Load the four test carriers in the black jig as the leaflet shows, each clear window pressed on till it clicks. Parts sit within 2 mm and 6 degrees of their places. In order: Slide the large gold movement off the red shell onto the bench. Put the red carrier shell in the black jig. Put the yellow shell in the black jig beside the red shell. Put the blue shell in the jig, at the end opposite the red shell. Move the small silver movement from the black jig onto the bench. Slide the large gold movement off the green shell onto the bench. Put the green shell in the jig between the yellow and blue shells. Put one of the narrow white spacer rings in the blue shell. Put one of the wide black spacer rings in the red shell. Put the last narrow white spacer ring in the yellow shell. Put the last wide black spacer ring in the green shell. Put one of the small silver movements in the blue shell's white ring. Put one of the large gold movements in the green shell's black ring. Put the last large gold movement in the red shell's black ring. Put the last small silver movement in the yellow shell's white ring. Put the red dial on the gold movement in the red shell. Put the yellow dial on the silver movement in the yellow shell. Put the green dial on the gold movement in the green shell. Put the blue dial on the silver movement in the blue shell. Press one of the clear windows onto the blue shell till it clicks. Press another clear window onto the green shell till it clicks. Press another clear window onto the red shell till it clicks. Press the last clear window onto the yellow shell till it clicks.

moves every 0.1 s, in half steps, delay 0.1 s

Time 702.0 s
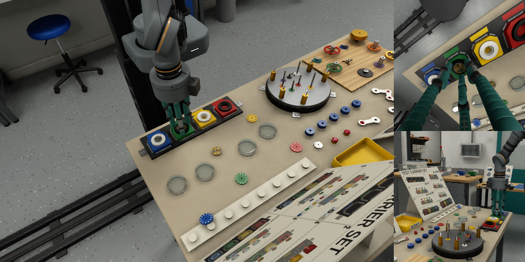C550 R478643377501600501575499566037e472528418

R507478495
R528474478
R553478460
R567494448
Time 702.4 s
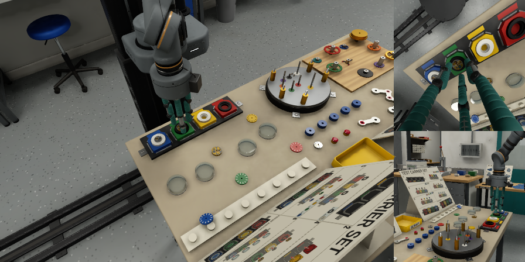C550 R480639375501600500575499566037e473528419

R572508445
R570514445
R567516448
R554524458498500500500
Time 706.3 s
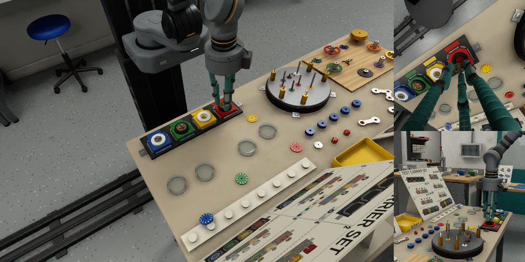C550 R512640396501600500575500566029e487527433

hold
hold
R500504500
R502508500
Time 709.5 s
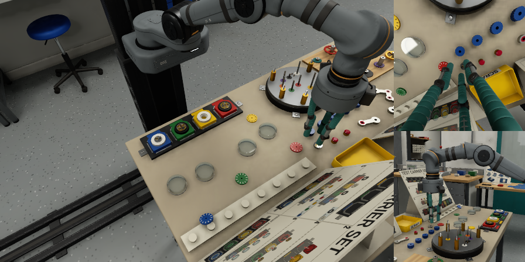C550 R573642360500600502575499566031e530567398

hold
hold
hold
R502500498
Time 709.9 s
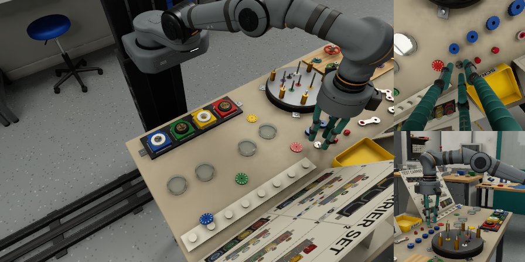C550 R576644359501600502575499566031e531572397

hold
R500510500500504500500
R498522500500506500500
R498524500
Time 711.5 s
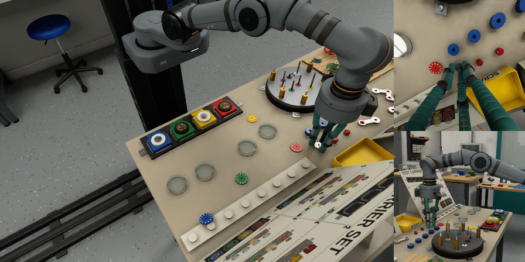C550 R576649359501600501575499566022e531572397

R493476503
R470466509e483448517
R444464519
R424470530
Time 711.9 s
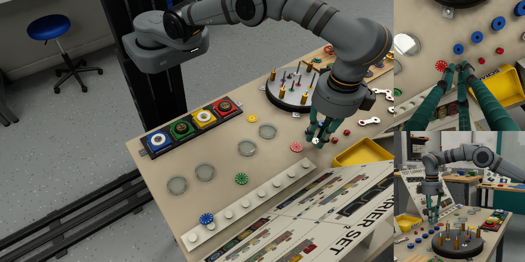C550 R571644360501600501575499566022e529566399

R409484536
R398494538
R396498540
R398498540
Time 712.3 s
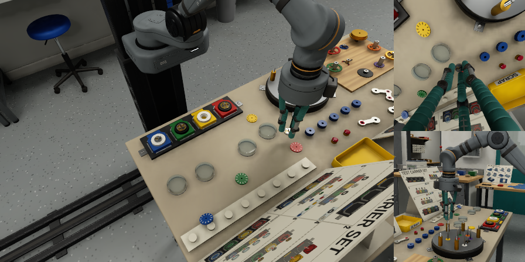C550 R552640367502600500575499566022e517546407

R398498538
R398498538
R398498538
R398498538
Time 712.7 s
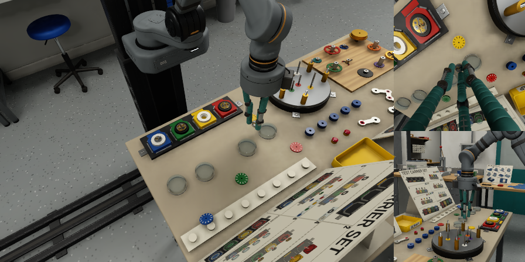C550 R530640375502600500575499566022e503535415

R398498538
R398498538
R399498536e457484538
R408502531e466490531
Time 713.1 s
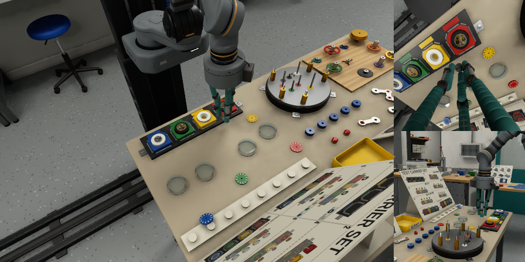C550 R508639383502600500575499566022e491529424

R429510527
R455512517
R481506507
R496502501
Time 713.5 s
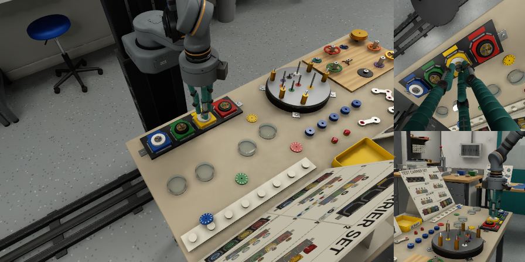C550 R495641387501600500575499566022e484527429

hold
hold
R500504500
R500508500
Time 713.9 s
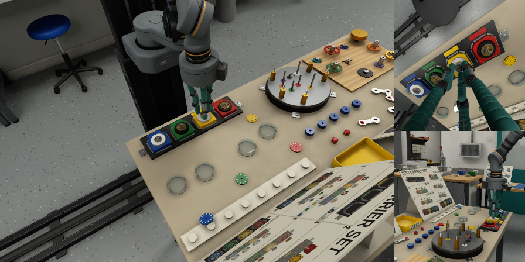C550 R495641387500600501575499566022e484527429

R500512500
R500512500
R500508500
hold
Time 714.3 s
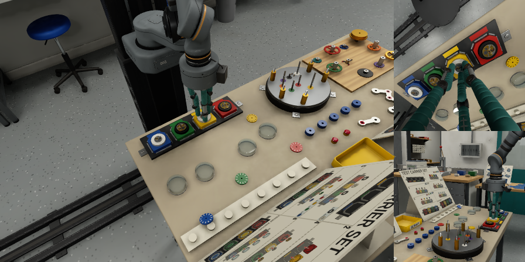C550 R495643387500600501575499566022e485528427

hold
R500498500
R500498500500500500510
R500498500500500500508
hold
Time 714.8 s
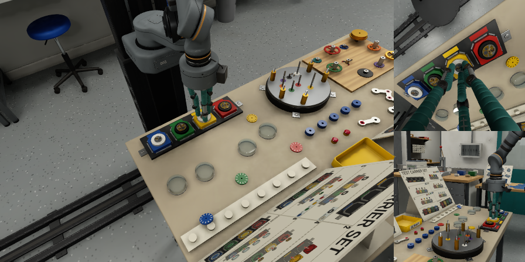C550 R495643387500600501575499566022e485528427

hold
R500498500
R500484498
R509470495
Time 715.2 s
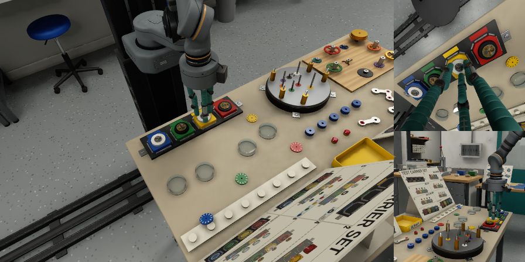C550 R495643387500600501575499566030e485528427

R537468482
R570476469500500500505
R590492460
R594506457502500500505
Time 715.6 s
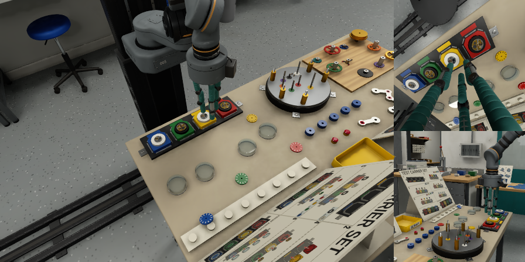C550 R503637384500600501575499566032e487528428

R594510457
R595510455
R597510455
R594512457498500498505
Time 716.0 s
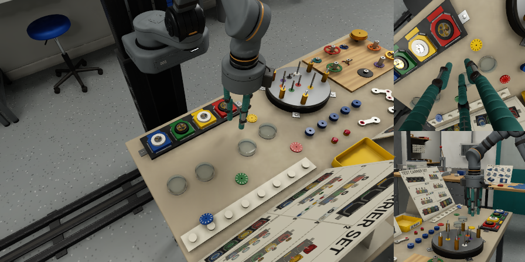C550 R523638374499600502575499566037e499534417

R594512457
R595510455
R595510455
R590514456
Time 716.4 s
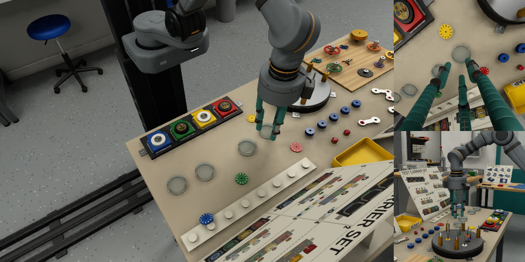C550 R544640366499600502575499566042e512544407

R571524465
R549530476
R523520486
hold
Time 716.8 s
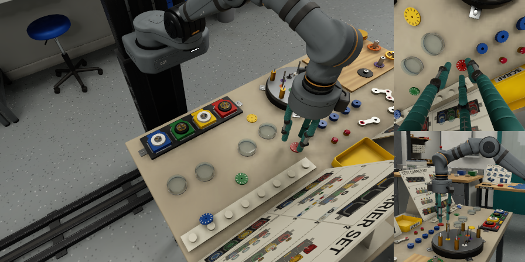C550 R559645359499600502575499566042e522557399

hold
R500500500498500500500
hold
hold
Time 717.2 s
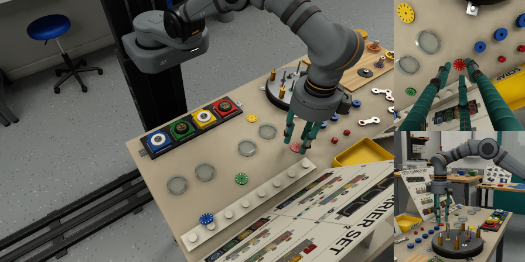C550 R560645358500600501575499566042e522557399

R500508500500504498500
R500518500500508498500
R502520502
R502516500
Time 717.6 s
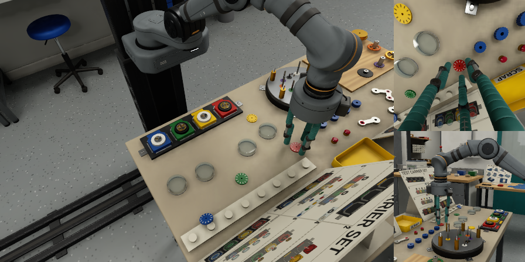C550 R560647358501600501577499564042e522557399

R500510500
R500504500500500500488
R500500500500496500500
R500500500500492500500
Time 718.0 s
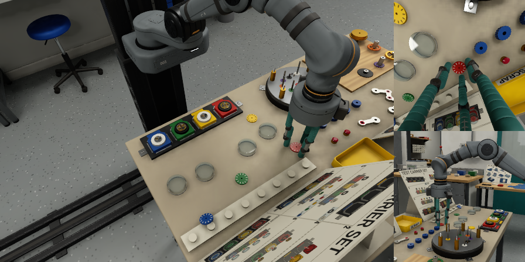C550 R561650358501600501577499563041e523558399

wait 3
R500500500500500500497
hold
hold
R500488502
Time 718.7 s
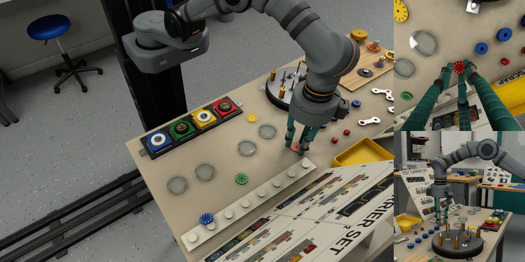C550 R561650358501600501575499566032e523558399

R493474507
R469460525
R444456545500498500500
R427466561
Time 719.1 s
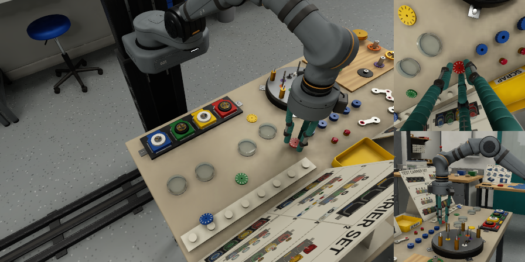C550 R558645360501600501575499566032e520553402

R418484567500498502500
R416492569502496502500
R416492569
R416492569502498502500e453460561
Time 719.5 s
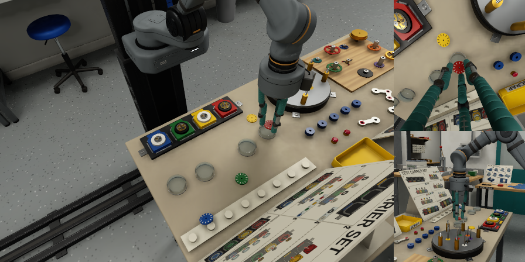C550 R541640374501600500573499568032e508538415

R416494569502496502500e453466563
R418494569e451470563
R418494565504498503500
R434502556504498503500
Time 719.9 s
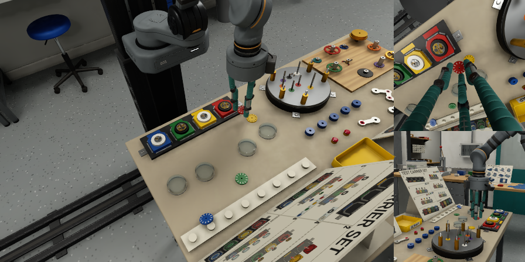C550 R523638389502600500572499569032e497530429

R451508540502498502500
R474508522
hold
hold
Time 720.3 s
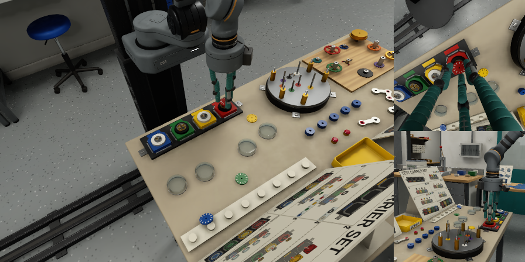C550 R512639398502600500571499570032e490527437

hold
R500506500
R500510500
R500514498
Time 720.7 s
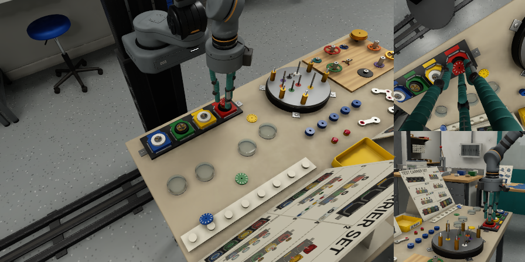C550 R512640398501600501571499570032e491527436

R500514500
hold
R500502500
hold
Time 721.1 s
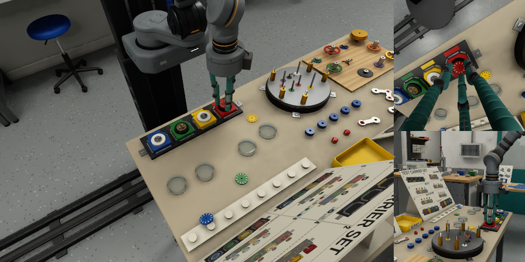C550 R512642398501600501571499570032e492528434

hold
hold
R500500500500500500508
hold
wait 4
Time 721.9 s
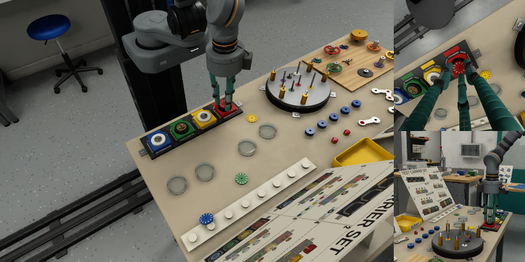C550 R512642398501600501571499570032e492528434

hold
hold
R500498500
R502488498
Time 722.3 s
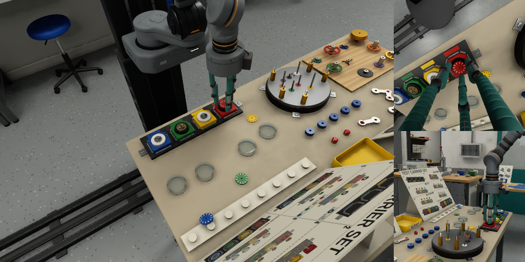C550 R512642398501600501571499570040e492528434

R509478493
R537476482500498500500
R568480469500498500503
R585498461502498500503
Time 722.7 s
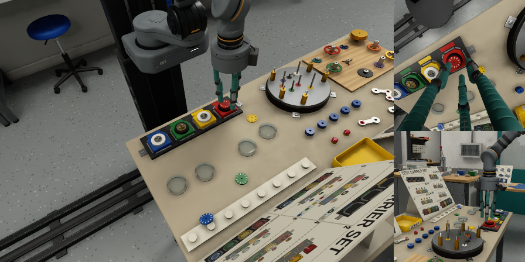C550 R518638395501600501571499571040e493528435

R583516461502498500500
R557536473500498500500
R529546487
R509532495498498498500
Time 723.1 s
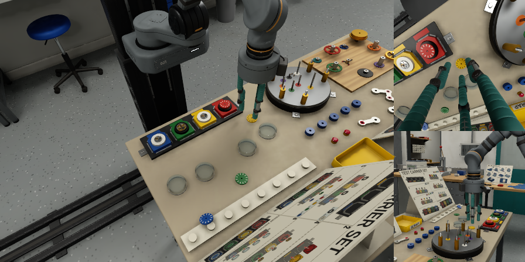C550 R532643388499600502570499572043e504532425

R500510500
hold
hold
R500512500498504500500
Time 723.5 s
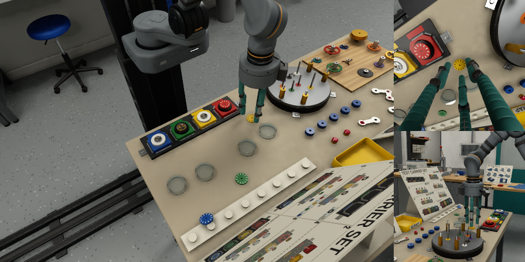C550 R533645388500600502569499572043e506534423

R500522500498506500500
R500522502498506500500
R500516500
R500508500
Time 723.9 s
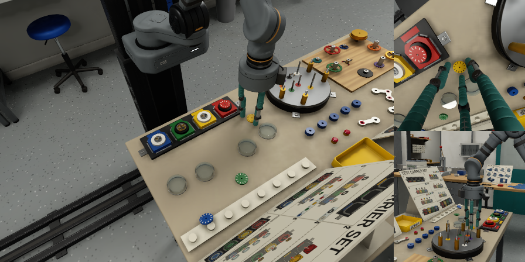C550 R533649388500600500572500570043e507535422

R500502500500498498487
R500500500500496498500
R500500500500494500500
hold
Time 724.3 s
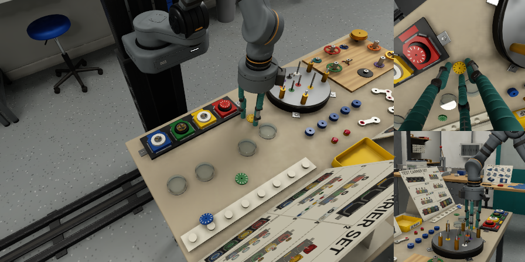C550 R533650388501600501571499571036e507535421

R500500498500498500500
hold
R498500500500500500497
hold
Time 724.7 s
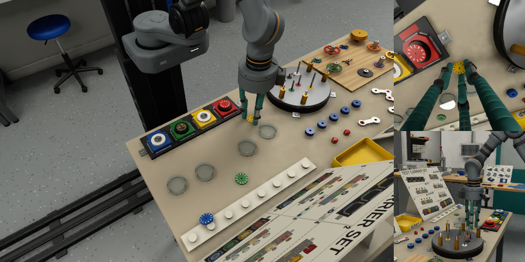C550 R533650388501600501569499572032e507535421

hold
hold
R500488500
R494472499500498500500
R468450499500496500500
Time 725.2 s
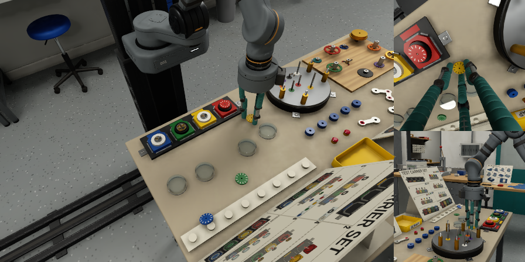C550 R533649388501600501570499572032e507535422

R439440500500492500500
R413456500500490500500
R397482499502490500500
R393498498502488502500
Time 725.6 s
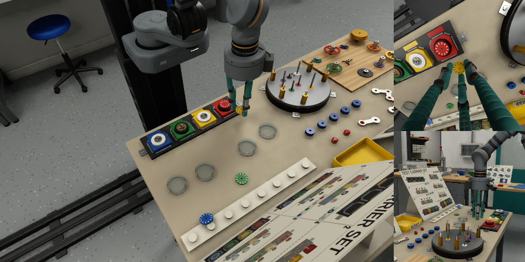C550 R521638388501600500566499575032e496529428

R395502499502488502500
R411508499502490502500
R435514499502492502500
R465512500
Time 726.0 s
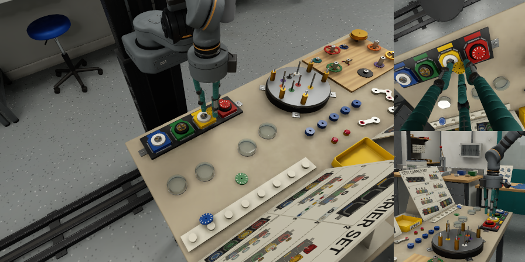C550 R499638387501600500559499581032e484527430

hold
hold
hold
R500504500
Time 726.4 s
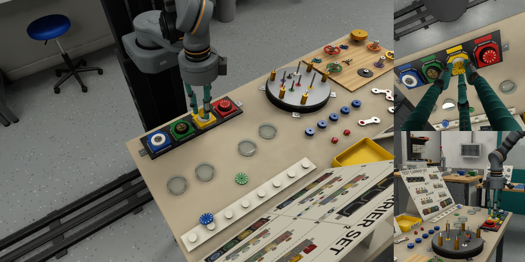C550 R495640387501600501558499582032e482527429

R500508500
R500514502
R500514502
R500508500
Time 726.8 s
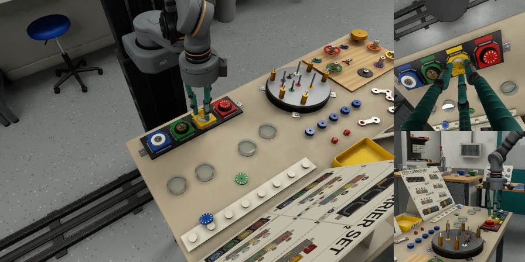C550 R495642387500600501558499582032e483527428

R500502500
hold
hold
R500502500500500500508
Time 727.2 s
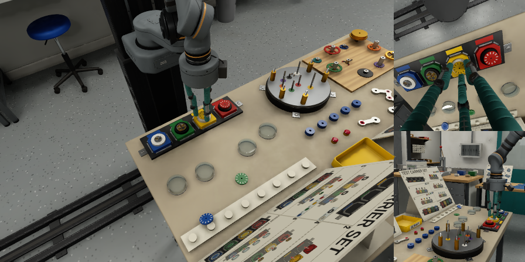C550 R495642388500600501558499582032e483527427

hold
hold
hold
R500494498
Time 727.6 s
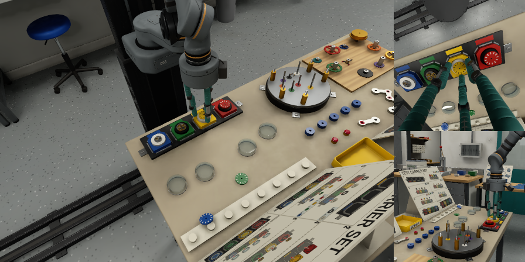C550 R495643388500600501558499582040e483527427

R501482496
R510476477
R525478445
R535488421
